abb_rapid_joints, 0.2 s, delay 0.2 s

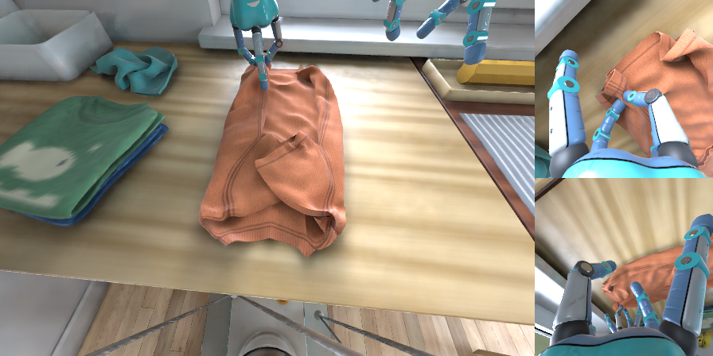R joints 74 54 -69 105 85 -83 -40, 462 -194 137, 4 6 -100, -26 96 5, 34, tips 0 -23 123, 95 0 110, 0 24 123, -93 0 111. L joints 82 10 -83 40 -89 65 -41, 586 12 36, 10 -14 -99, 5 -99 15, 0, tips 0 8 121, 78 0 121, 0 -5 119, -76 0 122. Torso joints 400. Base. Head 0 56. Camera 148 0 239, 56 0 -83, 0 -100 0
T_ROB_R: MoveAbsJ [73.8,54.3,-69.3,104.8,84.9,-82.7,-40.1], vmax, fine, tool0;
T_ROB_R: g_MoveTo 33.5;
T_ROB_R: Set_thumb [0.0,-23.4,123.2];
T_ROB_R: Set_index [95.1,0.0,109.6];
T_ROB_R: Set_middle [0.0,23.6,123.3];
T_ROB_R: Set_ring [-93.3,0.0,111.1];
T_ROB_L: MoveAbsJ [81.9,9.5,-82.9,39.7,-89.3,65.1,-41.2], vmax, fine, tool0;
T_ROB_L: g_MoveTo 0.0;
T_ROB_L: Set_thumb [0.0,8.2,120.5];
T_ROB_L: Set_index [77.9,0.0,121.2];
T_ROB_L: Set_middle [0.0,-4.8,118.5];
T_ROB_L: Set_ring [-75.6,0.0,122.0];
Set_torso [400.2];
Set_base [0.0,0.0,0.0];
Set_head [0.1,56.1];

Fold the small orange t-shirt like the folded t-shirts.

T_ROB_R: g_MoveTo 33.7;
T_ROB_R: Set_index [95.8,0.0,109.2];
T_ROB_R: Set_middle [0.0,22.9,123.2];
T_ROB_R: Set_ring [-96.5,0.0,108.0];
T_ROB_L: MoveAbsJ [81.7,7.4,-82.6,37.6,-89.4,63.5,-44.6], vmax, fine, tool0;
T_ROB_L: Set_thumb [0.0,-16.0,100.5];
T_ROB_L: Set_index [77.5,0.0,121.4];
T_ROB_L: Set_middle [0.0,25.1,88.6];
T_ROB_L: Set_ring [-75.5,0.0,122.1];
